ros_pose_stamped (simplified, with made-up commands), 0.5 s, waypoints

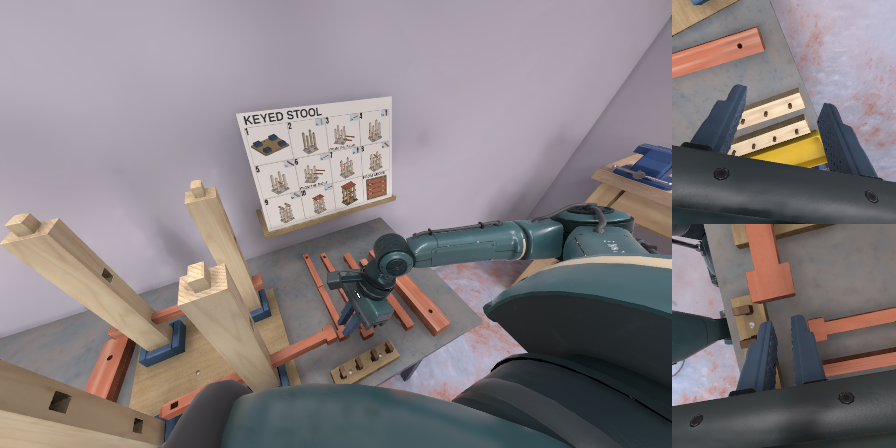R 305 -153 142, 0 42 -91, 100 1 0, 14. L 202 430 349, 0 -1 -100, -81 59 -1, 61. Base. Head -25 41. Camera 106 -36 632, 69 -32 -65, -42 -91 0
right_pose: {position: {x: 0.3053, y: -0.1526, z: 0.1422}, orientation: {x: -0.688, y: -0.693, z: -0.151, w: 0.150}}
right_gripper: {position: 0.0140}
left_pose: {position: {x: 0.2018, y: 0.4297, z: 0.3490}, orientation: {x: 0.452, y: -0.892, z: 0.004, w: 0.003}}
left_gripper: {position: 0.0613}
base: {forward: 0.0000, left: 0.0000, turn_left: 0.000}
head: {pan: -0.436, tilt: 0.708}

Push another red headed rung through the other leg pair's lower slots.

right_pose: {position: {x: 0.3056, y: -0.1347, z: 0.1421}, orientation: {x: -0.689, y: -0.693, z: -0.150, w: 0.149}}
right_gripper: {position: 0.0135}
base: {forward: 0.0000, left: 0.0001, turn_left: 0.000}
head: {pan: -0.434, tilt: 0.708}
